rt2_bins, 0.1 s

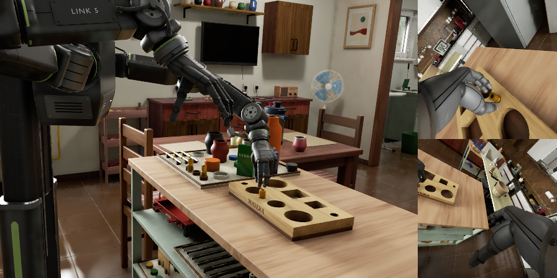R 361 -422 318, 0 1 -100, 98 -18 0, 81, tips 13 -10 103, 18 89 104, 3 90 105, -11 90 102, -24 88 86. L 567 -100 85, 4 -3 -100, -8 100 -4, 29, tips 13 -18 105, 20 -59 105, 5 -60 106, -8 -34 50, -18 -33 45. Base. Camera 307 -1086 426, 11 97 -21, 99 -10 4

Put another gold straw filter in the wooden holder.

0 128 128 128 128 128 128 0 128 128 128 128 128 128 128 128 128 128 128 128 128 128 128 118 145 131 130 129 128 129 128 128 128 128 128 128 128 128 128 128 128 128 128 128 128 128 128 128
